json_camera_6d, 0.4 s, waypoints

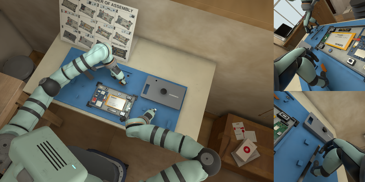R 57 138 985, 6 38 92, 65 -72 25, 14, tips 14 21 91, 15 59 92, 6 36 62. L -96 -52 1047, -4 38 93, -81 -56 19, 20, tips 13 -17 91, 14 -62 92, 5 -37 62. Base. Camera 996, 3 -36 -93
{"right": {"position": [0.057, 0.138, 0.985], "rotation": [-0.755, -0.589, 0.288, 0.653, -0.715, 0.249], "gripper": 0.014, "thumb": [0.014, 0.021, 0.091], "index": [0.015, 0.059, 0.092], "middle": [0.006, 0.036, 0.062]}, "left": {"position": [-0.096, -0.052, 1.047], "rotation": [-0.586, 0.741, -0.329, -0.809, -0.557, 0.188], "gripper": 0.020, "thumb": [0.013, -0.017, 0.091], "index": [0.014, -0.062, 0.092], "middle": [0.005, -0.037, 0.062]}, "base": [0.000, 0.000, 0.000]}

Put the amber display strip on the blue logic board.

{"right": {"position": [0.057, 0.137, 0.984], "rotation": [-0.755, -0.589, 0.288, 0.653, -0.715, 0.249], "gripper": 0.015, "thumb": [0.014, 0.020, 0.091], "index": [0.015, 0.059, 0.092], "middle": [0.006, 0.036, 0.062]}, "left": {"position": [-0.076, -0.049, 1.060], "rotation": [-0.583, 0.749, -0.315, -0.812, -0.554, 0.185], "gripper": 0.021, "thumb": [0.014, -0.016, 0.092], "index": [0.014, -0.062, 0.092], "middle": [0.005, -0.037, 0.061]}, "base": [0.000, 0.000, 0.000]}
